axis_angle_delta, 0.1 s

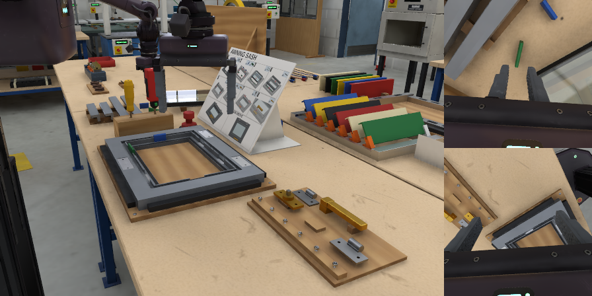R 375 -242 268, 0 0 -100, -96 26 0, 110. L 299 623 112, 0 0 -100, 63 78 0, 26. Base. Camera 299 -898 452, 17 91 -37, 98 -18 0

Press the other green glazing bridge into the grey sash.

right position: 0.1 0.0 0.0
left position: 0.1 0.0 0.0
base: 0.0 0.0 0.0
